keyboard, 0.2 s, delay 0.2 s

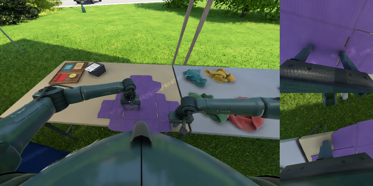R 208 539 222, 1 100 0, -100 1 2, 0. L -57 536 337, 0 100 0, -100 0 2, 88. Base. Head 1 49. Camera 551, 0 75 66, 100 0 0

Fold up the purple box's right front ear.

R> a5 r4 L> f3
